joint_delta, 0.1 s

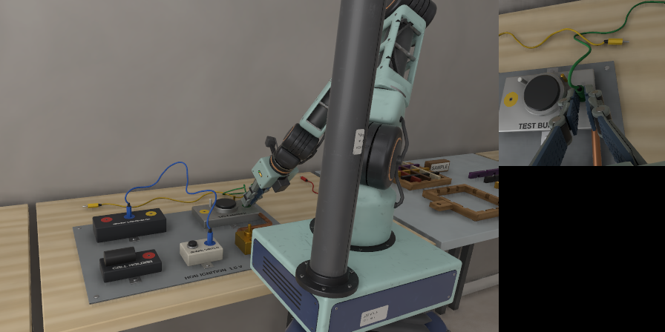R joints 57 45 47 142 14 -33 -54, 489 -36 55, 64 9 -76, 17 -99 2, 11. Torso joints 403. Base. Camera -506 491 524, 84 -44 -31, -44 -89 6

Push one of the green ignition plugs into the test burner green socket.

R475508475483522519488489 T499 B500500500
